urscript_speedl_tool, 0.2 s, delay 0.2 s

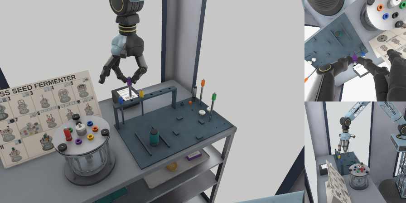R -96 393 713, -5 100 1, -99 -5 11, 12, tips 0 -20 175, 30 99 174, 0 15 178, -30 96 176. Camera 690, -1 58 82, 100 1 0

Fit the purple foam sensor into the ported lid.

speedl(in_tool([0.196, 0.138, -0.004, 0.01, 0.02, -0.37]), a=5)
rq_move(255)
set_thumb([0.000, 0.000, 0.000])
set_index([0.000, -0.009, 0.002])
set_middle([0.000, 0.000, 0.000])
set_ring([0.000, 0.000, 0.000])
